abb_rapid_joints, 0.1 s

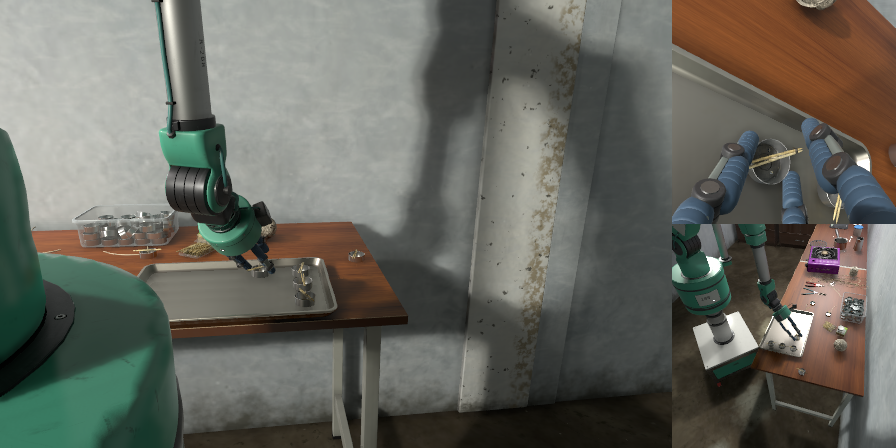R joints -36 33 36 104 15 -41 88, 657 395 37, 68 29 -68, 63 26 73, 45. Torso joints 150. Camera 29 -283 385, 76 58 -28, 61 -80 1
MoveAbsJ [-36.0,32.8,36.0,104.4,14.7,-40.6,88.1], vmax, fine, tool0;
g_MoveTo 45.2;
Set_torso [150.5];

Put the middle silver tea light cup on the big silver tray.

MoveAbsJ [-36.0,33.1,36.1,104.2,14.7,-40.8,88.1], vmax, fine, tool0;
g_MoveTo 61.2;
